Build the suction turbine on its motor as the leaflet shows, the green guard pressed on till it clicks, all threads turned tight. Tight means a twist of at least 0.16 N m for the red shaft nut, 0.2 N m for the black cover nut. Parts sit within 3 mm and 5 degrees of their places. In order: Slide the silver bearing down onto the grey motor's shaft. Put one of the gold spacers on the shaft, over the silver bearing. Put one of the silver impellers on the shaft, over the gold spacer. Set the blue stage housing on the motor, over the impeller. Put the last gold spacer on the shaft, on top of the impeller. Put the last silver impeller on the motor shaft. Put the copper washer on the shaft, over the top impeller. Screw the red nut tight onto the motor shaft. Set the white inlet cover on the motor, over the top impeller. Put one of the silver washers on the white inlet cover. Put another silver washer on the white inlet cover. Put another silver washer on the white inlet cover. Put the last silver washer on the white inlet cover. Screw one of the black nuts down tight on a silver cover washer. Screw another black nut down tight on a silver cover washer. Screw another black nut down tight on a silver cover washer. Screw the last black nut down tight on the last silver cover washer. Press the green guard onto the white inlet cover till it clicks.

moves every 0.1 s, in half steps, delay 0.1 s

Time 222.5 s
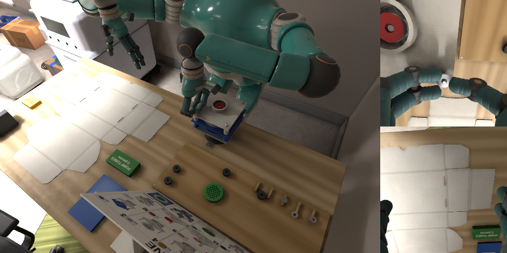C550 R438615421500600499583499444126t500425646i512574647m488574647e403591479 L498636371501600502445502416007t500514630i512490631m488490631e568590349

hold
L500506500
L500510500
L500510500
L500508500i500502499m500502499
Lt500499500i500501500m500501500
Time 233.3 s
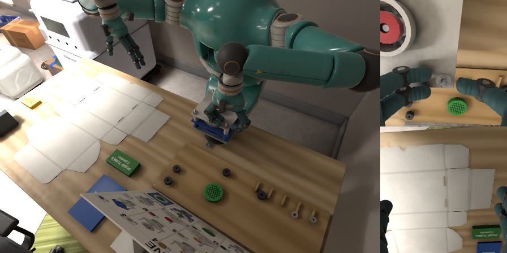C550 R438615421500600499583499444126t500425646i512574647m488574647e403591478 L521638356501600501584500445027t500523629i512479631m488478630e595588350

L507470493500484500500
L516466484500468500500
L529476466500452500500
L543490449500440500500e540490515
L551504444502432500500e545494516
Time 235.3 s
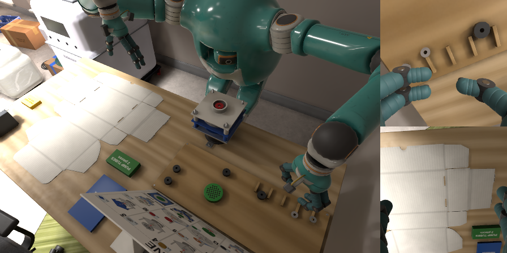C550 R438615421500600499583499444126t500425646i512574647m488574647e403591479 L565654306500600502445498583027t500523629i512479631m488478630e617590358

L540528454500444500500
L535524461500454498500
L524518472498474498500
L516512482
L509504491500500500500
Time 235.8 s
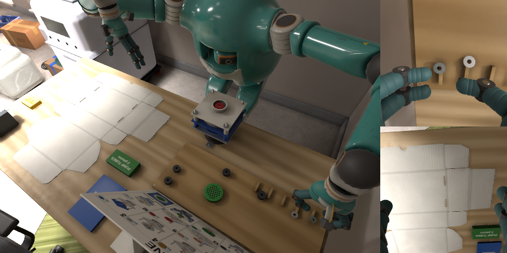C550 R438615421500600499583499444126t500425646i512574647m488574647e403591478 L574660296500600501416500555027t500523629i512479631m488478630e615594357

L502500498
hold
hold
L500514500
L500526500
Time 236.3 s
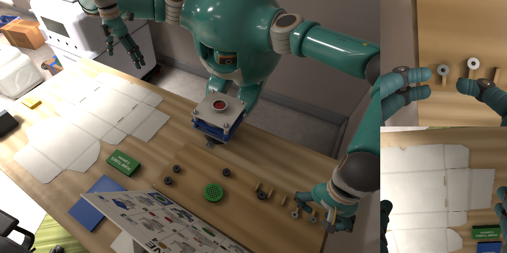C550 R438615421500600499583499444126t500425646i512574647m488574647e403591478 L575661295500600501417500555027t500523629i512479631m488478630e615594356

L500530500
L500526500
L500520500
L500516500t500494500i500504500m500504500
L498510500i500505500m500505500
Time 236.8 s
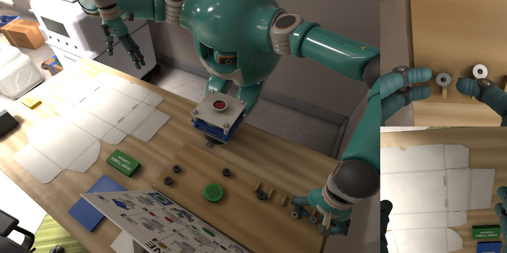C550 R438615421500600499583499444126t500425646i512574647m488574647e403591478 L575668295500600501417500555027t500522629i512479631m488478630e615596356

Lt500495500i500505500m500505500
L500502500t500497500i500505500m500505500
Li500505500m500505500
L500500500t500498500i500505500m500505500
Lt500497500i500505500m500505500
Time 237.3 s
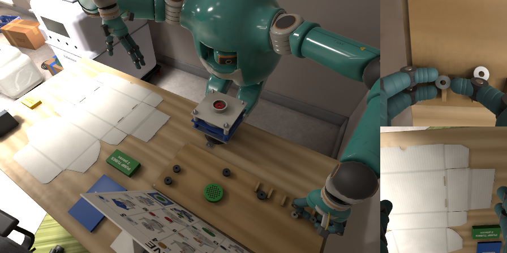C550 R438615421500600499583499444126t500425646i512574647m488574647e403591478 L575669295500600501417500555012t500516629i512486631m488486631e615597356

Lt500496500i500505500m500505500
Lt500496500i500505500m500505500
Lt500501500i500506500m500499500
Lt500500499i500501499m500501499
L500500500t500497498i500502498m500503498
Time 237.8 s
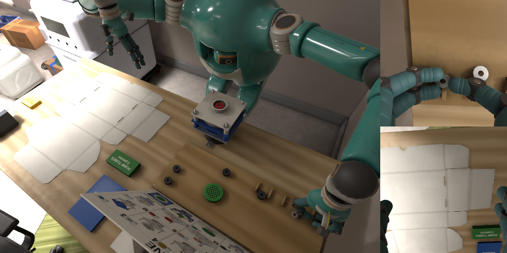C550 R438615421500600499583499444126t500425646i512574647m488574647e403591478 L575668295500600501417500555006t500514630i512492632m488490631e615596356

L500494500e498492500
L498482502500502500500e501484504
L495470511500510500500e509486509
L489462526500520500500e516484512
L479458549500528500500
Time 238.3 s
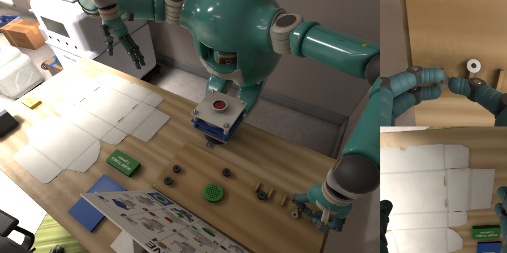C550 R438615421500600499583499444126t500425646i512574647m488574647e403591478 L574664297500600501420500560006t500514630i512492631m488490631e615594356

L466460573500536500500i500502499
L462462586500544500500
L462462588502548500500
L462462586502550500500t500496498
L460462586502554500500m500504498
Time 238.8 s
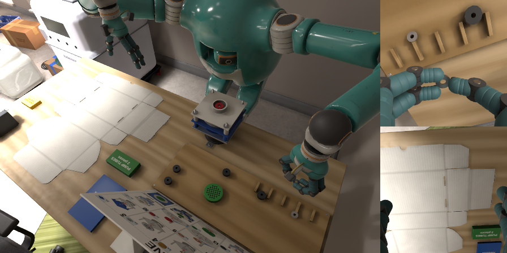C550 R438615421500600499583499444126t500425646i512574647m488574647e403591478 L564653318501600501449500586006t500514630i512492631m488490631e623589362

L460462586502556500500
L460462586502556500500
L460464586502556500500
L460464586502556502500
L462462588502554502500
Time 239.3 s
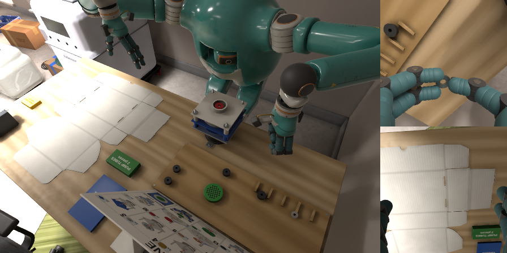C550 R438615421500600499583499444126t500425646i512574647m488574647e403591478 L553642342501600501500499600006t500514630i512492631m488490631e624586364

L462462586500550500500
L460464586500546500500e468484484
L460468586502544500500
L462474586502538500500
L463484582502532500500
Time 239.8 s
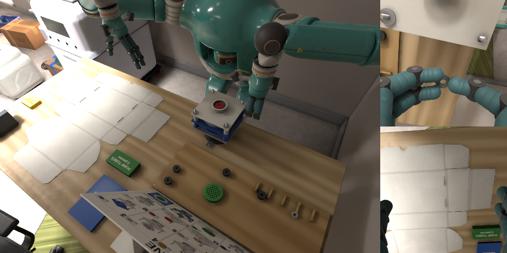C550 R438615421500600499583499444126t500425646i512574647m488574647e403591478 L542632366501600501545499589006t500514630i512492631m488490631e617583360

L470494563502520500500
L480502541
L491504519
hold
L500500500
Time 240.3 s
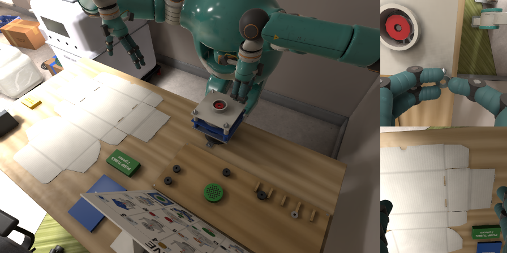C550 R438615421500600499583499444126t500425646i512574647m488574647e403591478 L537631379501600501555498583006t500514630i512492631m488490631e607581356

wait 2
L500504500
L502508500
L502514500
L500518500
L498514500
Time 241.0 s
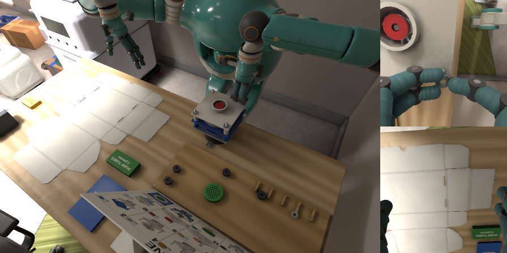C550 R438615421500600499583499444126t500425646i512574647m488574647e403591478 L537633379501600502555498584006t500514630i512492631m488490631e607582356

L500510500
L500508500
L500508500t500495497i500501500
hold
hold
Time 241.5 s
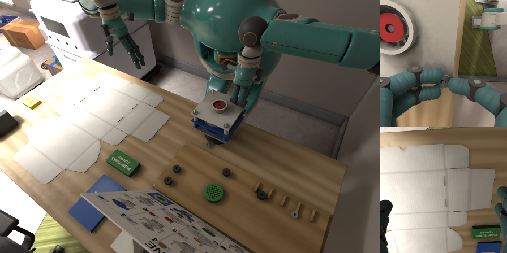C550 R438615421500600499583499444126t500425646i512574647m488574647e403591478 L537636379501600502555498584005t500514630i512492631m488490631e607583356

hold
L500506500
L500512500
L500512500
L500508500t500497498m500502499
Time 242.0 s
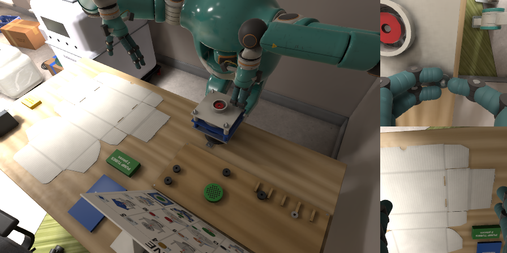C550 R438615421500600499583499444126t500425646i512574647m488574647e403591478 L537637379501600502555498584005t500513630i512491631m488490630e607583355

Lt500499500i500501500m500501500
Lt500501500i500499500m500499500
Lt500502500i500497500m500498500
Lt500504500i500496500m500496500
Lt500505500i500495500m500495500
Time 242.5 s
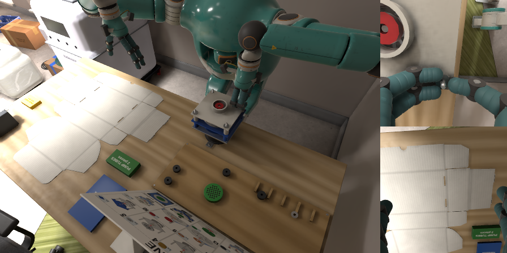C550 R438615421500600499583499444126t500425646i512574647m488574647e403591478 L537638379501600502555498584007t500514630i512491631m488490631e607584355

Lt500509500i500486500m500490500
Lt500507500i500486500
Lt500503500i500488499
Li500492499
Li500499500
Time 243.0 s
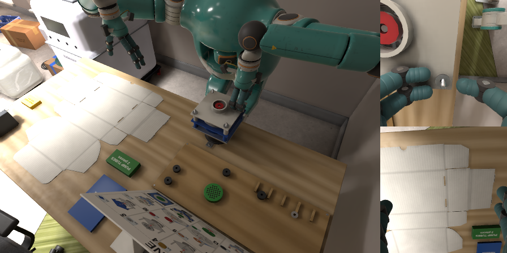C550 R438615421500600499583499444126t500425646i512574647m488574647e403591478 L537638379501600502555498584028t500523630i512476631m488480631e607584355

Li500504501
hold
Li500504500
hold
hold
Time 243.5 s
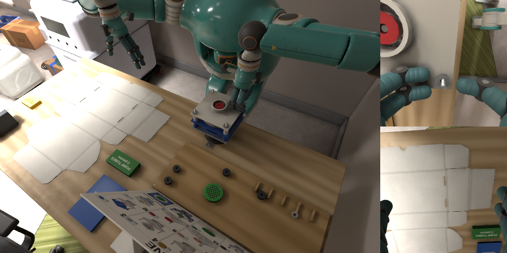C550 R438615421500600499583499444126t500425646i512574647m488574647e403591478 L537638379501600502555498584027t500522630i512478631m488479631e607584355

L500484500t500501500m500499500
L501468496
L510464470500494500500
L520470441500488500500
L527492419500484500500e543502520
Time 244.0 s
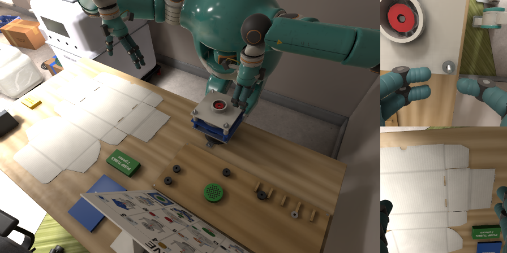C550 R438615421500600499583499444126t500425646i512574647m488574647e403591478 L538632374501600502552498585028t500523630i512478631m488478631e609582356

L530514409500482500500e541504520
L530530409500482500500
L530538409498480500500
L530540411498478500500
L528540411498476500500
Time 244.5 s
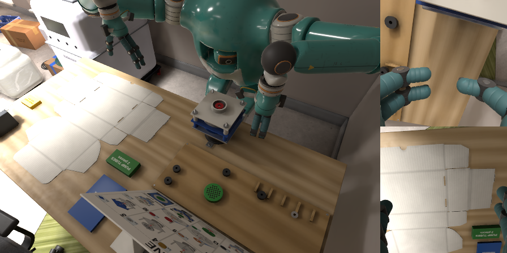C550 R438615421500600499583499444126t500425646i512574647m488574647e403591479 L546638350500600502536498593028t500523630i512478631m488478631e619585361

L528542411498476500500
L528542411498476500500
L528540413500478500500
L528540413500478498500
L528540411498480498500
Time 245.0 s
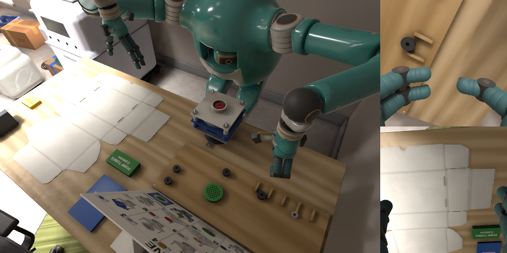C550 R438615421500600499583499444126t500425646i512574647m488574647e403591479 L554650325500600502514498599028t500523630i512478631m488478631e620589360

L528542411498482500500
L528540413498482500500
L525536422498486500500e471514482
L520528441498492500500
L513518460498496500500
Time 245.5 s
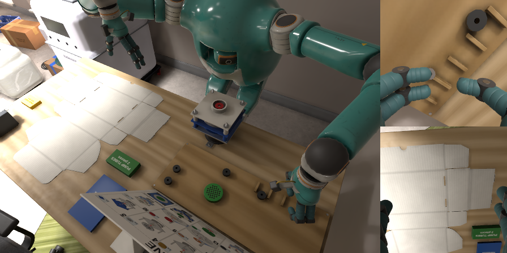C550 R438615421500600499583499444126t500425646i512574647m488574647e403591478 L562661302500600502498498600028t500523630i512478631m488478631e613594356

L507508481
L501502494
hold
hold
L498514502
L500526500
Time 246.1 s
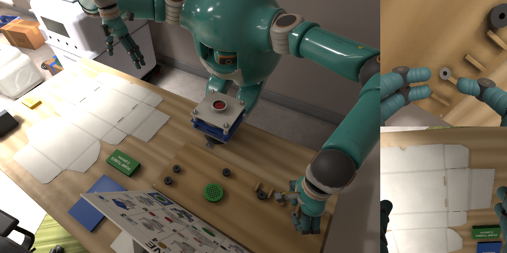C550 R438615421500600499583499444126t500425646i512574647m488574647e403591478 L563662298500600501497499600028t500523630i512478631m488478631e611595354

L500530500
L500526500
L500520502
L500514500
L500510500
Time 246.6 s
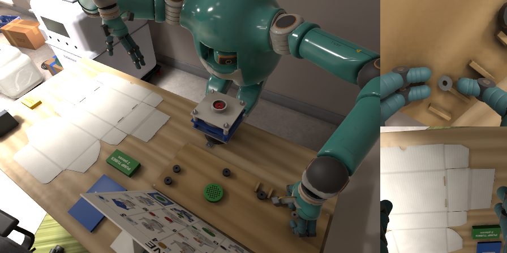C550 R438615421500600499583499444126t500425646i512574647m488574647e403591478 L563669298500600501497499600028t500523630i512478631m488478631e611597354

L500508500
hold
Li500499500
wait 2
L499504494t500499500i500501500m500501500
L496502488t500497499i500503499m500502499
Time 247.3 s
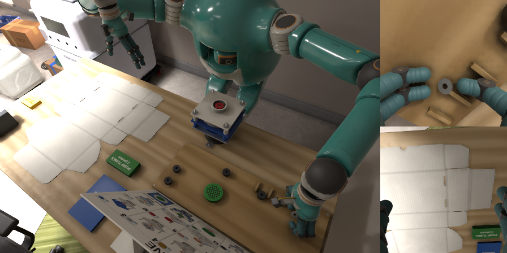C550 R438615421500600499583499444126t500425646i512574647m488574647e403591478 L563671298500600501497499600028t500523629i512478630m488478630e611598354

L496502486t500496499m500502499
L496502486
L498502486i500501500m500501500
L498500488m500501500
L499500492t500499500i500501500m500501500
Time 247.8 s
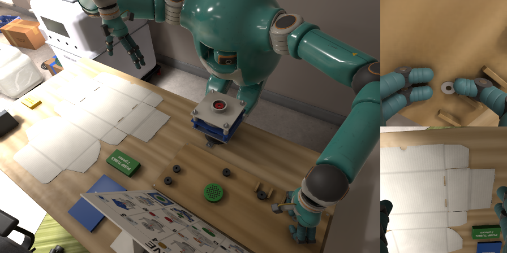C550 R438615421500600499583499444126t500425646i512574647m488574647e403591478 L562671295500600501497499600021t500519628i512481629m488481629e608599352

Lt500499500i500501500m500502500
Lt500498500
Li500501500
Li500502500m500501500
Lt500499500m500501500
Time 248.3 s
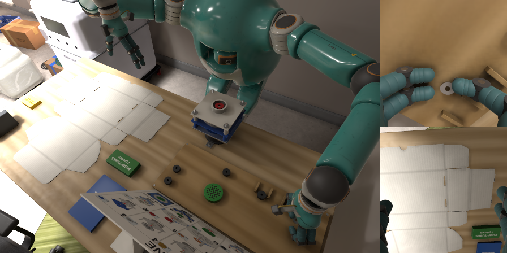C550 R438615421500600499583499444126t500425646i512574647m488574647e403591478 L562671294500600501497499600018t500518628i512482629m488482629e607599352

Lm500501500
Lt500499499i500501500m500501500
Lt500498499i500501500m500501500
Lt500499500m500501500
Lt500499500i500501500m500501500
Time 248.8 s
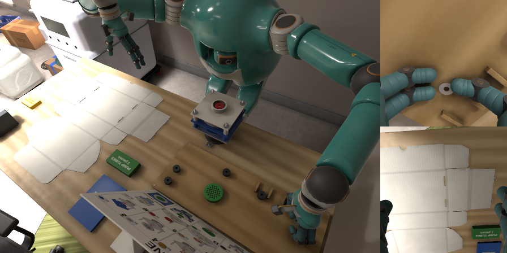C550 R438615421500600499583499444126t500425646i512574647m488574647e403591478 L562671294500600501497499600015t500516628i512484629m488484629e607599352

Lt500497502i500503502m500503502
hold
Lt500497501i500504501m500504501
Lt500496500i500505500m500505500
Li500505500m500505500
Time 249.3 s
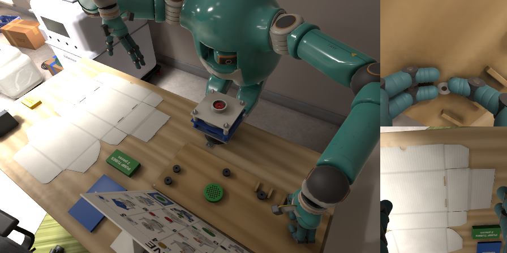C550 R438615421500600499583499444126t500425646i512574647m488574647e403591478 L562671294500600501497499600008t500513629i512488631m488487631e607599352

Lt500501500i500505500m500499500
Lt500502500i500505500
Lt500499499i500500499m500502499
Lt500497499i500500499m500503499
Li500500499m500504499
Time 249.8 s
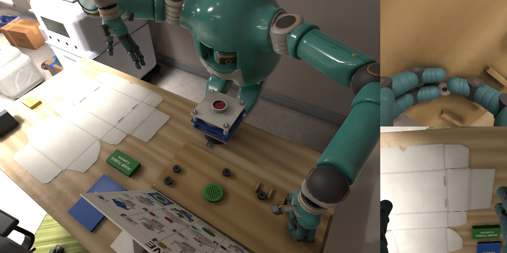C550 R438615421500600499583499444126t500425646i512574647m488574647e403591478 L562671294500600501497499600004t500512629i512493630m488488630e607599352

Lm500503499
hold
Lt500497499i500501500m500503499
hold
hold
Lm500503499
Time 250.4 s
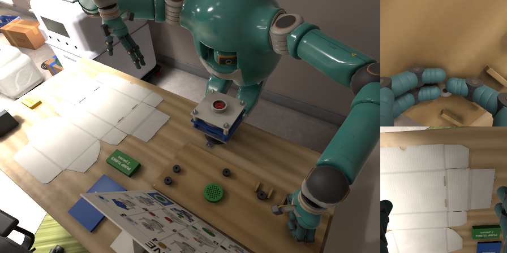C550 R438615421500600499583499444126t500425646i512574647m488574647e403591478 L562671294500600501497499600002t500510629i512494629m488489630e607599352

Lt500498499i500501500m500503499
Lm500502500
Lt500500501m500501500
Lt500500501m500500501
Lt500501501i500499501m500499501
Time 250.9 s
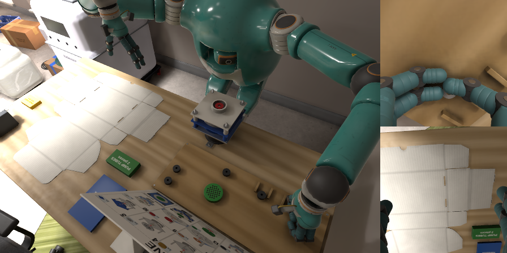C550 R438615421500600499583499444126t500425646i512574647m488574647e403591478 L562671294500600501497499600000t500508628i512495629m488493629e607599352

L500496500t500506501i500494501m500495501
L500492500t500512502i500487501m500489501
L500488500t500513502i500485501m500487501
L500484500500510500500t500509500
L500480500500532500500i500494500
L502478502500556500500
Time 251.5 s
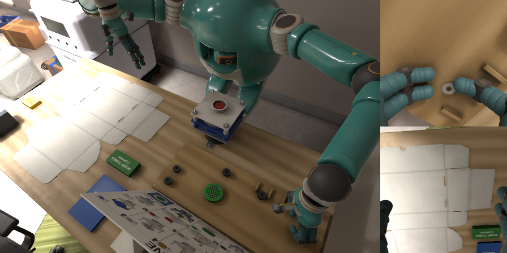C550 R438615421500600499583499444126t500425646i512574647m488574647e403591478 L562668294500600501500499600023t500521630i512481631m488481631e607599352

L505478503500574500500e505488503
L509482505500582500500e509484507
L511486505500582500500
L511492505500572500500
L509496505500550500500
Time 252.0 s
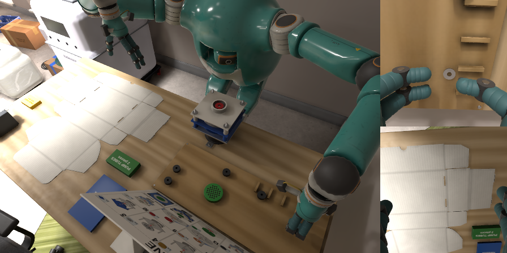C550 R438615421500600499583499444126t500425646i512574647m488574647e403591478 L564663295500600501563499578027t500523629i512479631m488479631e609596353

L506498503500528500500
L502500502500512500500
hold
L500500500
hold
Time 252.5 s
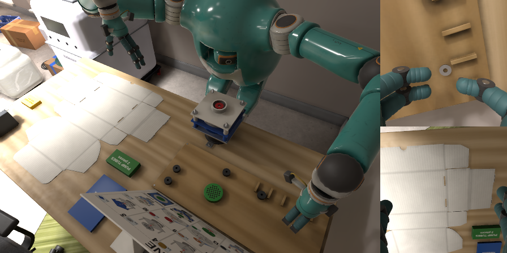C550 R438615421500600499583499444126t500425646i512574647m488574647e403591478 L565663296500600501581499559027t500523630i512478631m488479631e611596354

L502504500
L502518502
L502528502
L500528502
L500524500
L500520500
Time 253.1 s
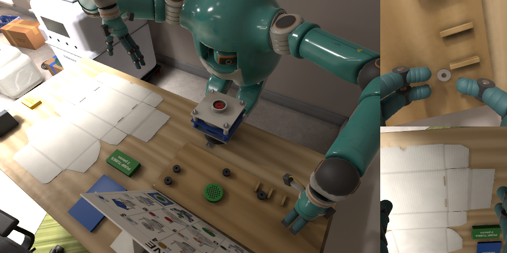C550 R438615421500600499583499444126t500425646i512574647m488574647e403591478 L566667296500600501580499560027t500523630i512478631m488479631e611597354

L500514500t500494500i500505500m500506500
hold
L500504500t500495500i500505500m500506500
Lt500497500i500505500m500505500
Lt500498500i500505500m500505500
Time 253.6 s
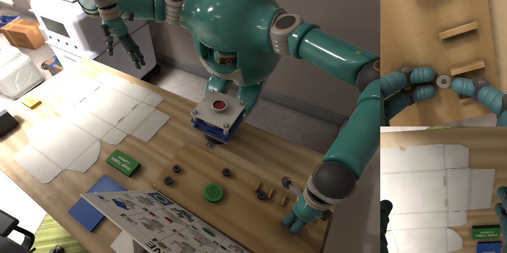C550 R438615421500600499583499444126t500425646i512574647m488574647e403591478 L566670296500600501580500560017t500517629i512483631m488484631e611598354

Lt500498500i500505500m500505500
Lt500497500i500505500m500505500
Lt500496500i500505500m500505500
Lt500496500i500505500m500505500
Lt500499499i500501499m500501499
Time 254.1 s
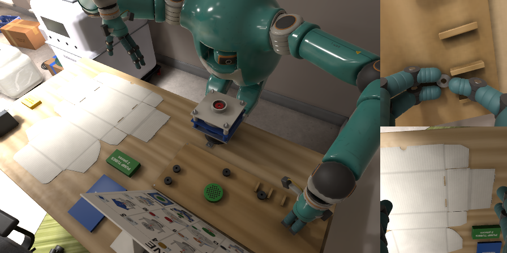C550 R438615421500600499583499444126t500425646i512574647m488574647e403591478 L566670296500600501580499560007t500514630i512489631m488490631e611598354

Lt500498498i500502498m500502498
L500500500t500497497
L500492500
L498478502
L495464511500498500500
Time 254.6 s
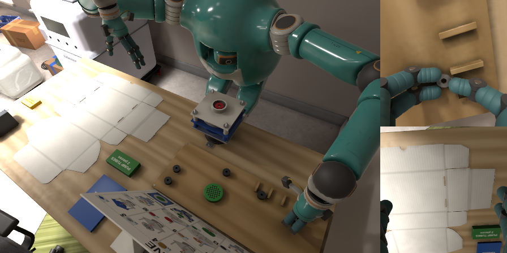C550 R438615421500600499583499444126t500425646i512574647m488574647e403591478 L566669296500600501580499560007t500514629i512489631m488490631e611598354

L486454526500496500500
L473452550500494500500
L461452570500492500500
L459452579500492500500
L457454581502492500500e510474511
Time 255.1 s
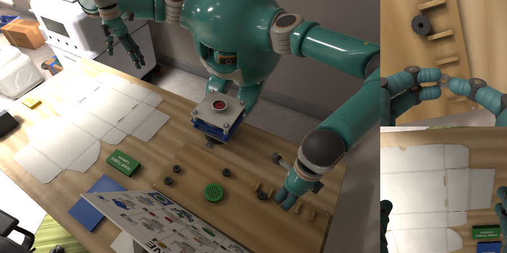C550 R438615421500600499583499444126t500425646i512574647m488574647e403591478 L559657309500600501577500564007t500514629i512489631m488490631e615593356

L457456581502492500500
L457456581502490500500
L457456581502490500500
L457456581502490500500
L457456581502490500500
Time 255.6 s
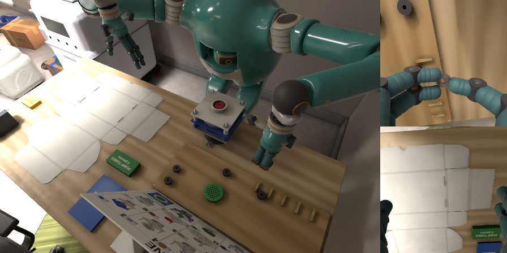C550 R438615421500600499583499444126t500425646i512574647m488574647e403591478 L547644331501600501571499570007t500514629i512489631m488490631e616588358

L457456581500490500500
L457458581500488500500
L455462581502488500500
L453468583502490502500e458480488
L454478587502490502500e454478488
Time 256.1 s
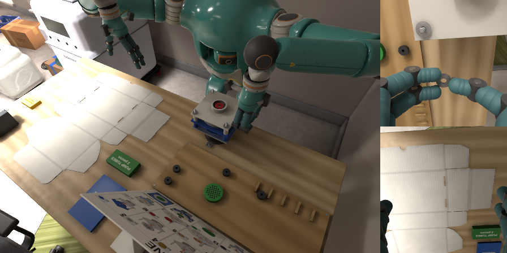C550 R438615421500600499583499444126t500425646i512574647m488574647e403591478 L535633354501600501564499577007t500514629i512489631m488490631e609585356

L452488590502490500500
L452494590502492500500
L452498590500492500500
L454500587500492500500
L453502585502494502500e421480497
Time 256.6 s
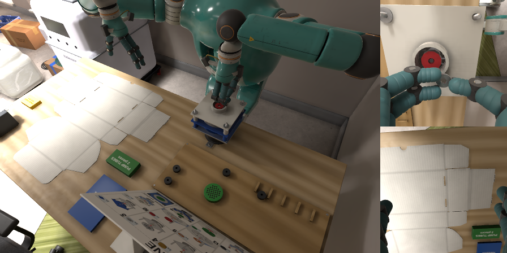C550 R438615421500600499583499444126t500425646i512574647m488574647e403591478 L522630379502600501557499582007t500514629i512489631m488490631e592580352

L458504575502496502500
L471506555
L482504533t500498499i500503498m500503498
L492502515
hold
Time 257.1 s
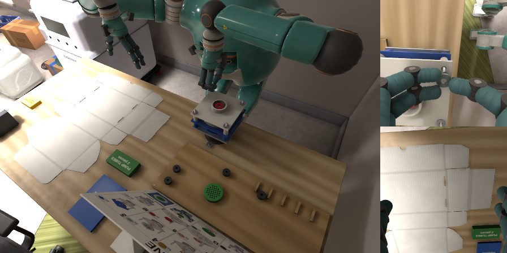C550 R438615421500600499583499444126t500425646i512574647m488574647e403591478 L514631394501600501555498583007t500515629i512490631m488490631e575576352

hold
L500504498
L500508498
L500514498
L500518498
